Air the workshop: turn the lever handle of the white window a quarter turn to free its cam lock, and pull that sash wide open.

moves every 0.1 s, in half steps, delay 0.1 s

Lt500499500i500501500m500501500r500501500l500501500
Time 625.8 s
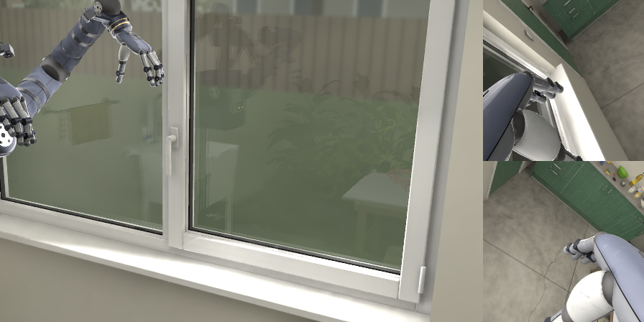C514 R377561545500600500590500456096t515488623i521606624m504606625r487607622l472604602e320519483 L427540641500600500410500544096t515512623i521394624m504394625r487393622l472396602e355540692

L514508510500506494500t500491501i500509501m500509500r500509500l500507504
L539522524501514485500t500488501i500513501m500512500r500512500l500508504
L557540543503520480500t500485501i500514501m500512500r500512500
L564554557508522476500t500487500i500512500m500512500r500512500l501507503
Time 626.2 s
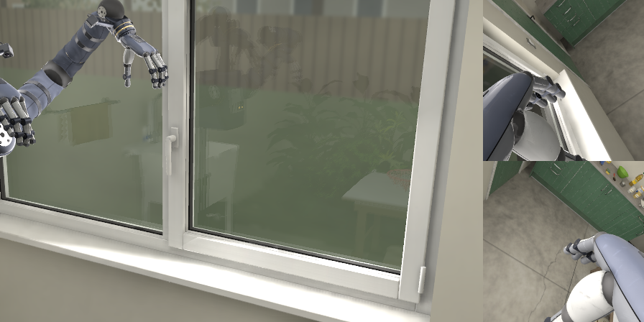C514 R377561545500600500590500456096t515488623i521606624m504606625r487607622l472604602e320519483 L432543645508600500414506550082t515502624i521406625m504404625r488403622l472403606e357544693

L557564560512520474500t500488500i500511500m500512500r500512500l501508503
L540564555515514477500t500488500i500510500m500512500r500512500l500511502
L529562549516510481500t500495500i500504500m500506500r500506500l500513501
L519554538517506483500t500497500i500505500m500505500r500505500l500505500e592652461
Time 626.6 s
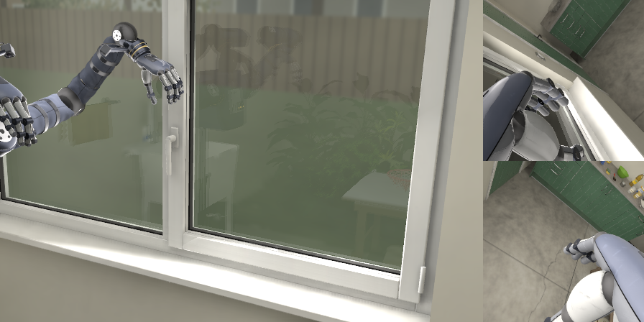C514 R377561545500600500590500456096t515488623i521606624m504606625r487607622l472604602e320519483 L443557658525597507423516561052t515486624i521420626m504419625r488418622l473415609e364565698

L514552531518502487500t500498500m500504500r500504500l500504500e587636446
L510558537518498491500t500492499i500506499m500503499e548602456
L504566544522496490500t500498500i500501500m500502500e507586478
L495580555527492486500t501489498i500506499m500504499e481592488
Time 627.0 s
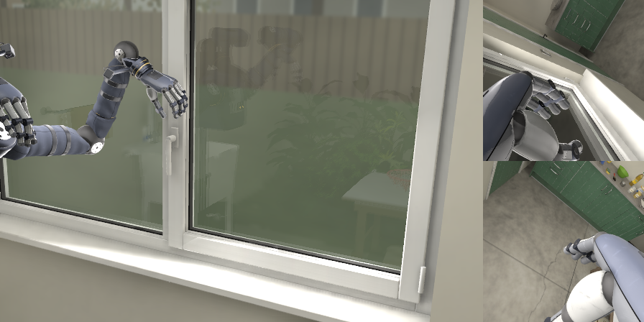C514 R378561545500600500590500456096t515488623i521606624m504606625r487607622l472604602e320519483 L447568666535592518425516565042t515481624i521425625m504423625r488423622l472421609e380594690

L485590563531488486500t500502500i500498500m500500501e464600490
L481592563534486487500m500499500e456602485
L479592557536484487500e447602479
L477592552534482489500
